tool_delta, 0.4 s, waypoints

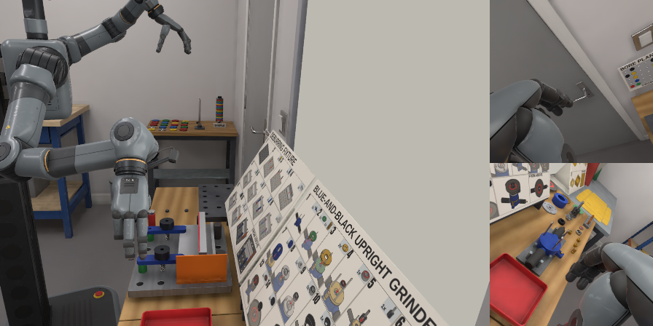R -198 388 611, 0 100 -2, 18 -2 -98, 60, tips 17 8 124, 27 84 125, 6 85 125, -13 40 67. L -281 28 1434, 0 100 0, -91 0 -42, 96, tips 17 13 122, 29 -106 123, 6 -107 125, -18 -107 121. Base. Camera 1412, 1 32 95, 100 -4 0

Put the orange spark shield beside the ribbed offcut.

done
